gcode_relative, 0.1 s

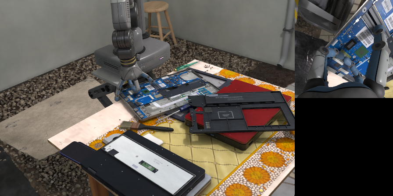R 217 -153 733, 3 10 -99, 95 -31 0, 0, tips 0 -8 108, 85 0 117, 0 6 107, -80 0 120. Camera 1120 -898 1410, -64 57 -52, 70 71 -7

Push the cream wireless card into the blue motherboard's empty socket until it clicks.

G91 G1 X-0.1 Y-0.2 Z5.6 A0.0 B0.0 C0.0 S11.0
M100 (index) 1.2 0.0 -1.0
M100 (ring) -1.4 0.0 -1.5
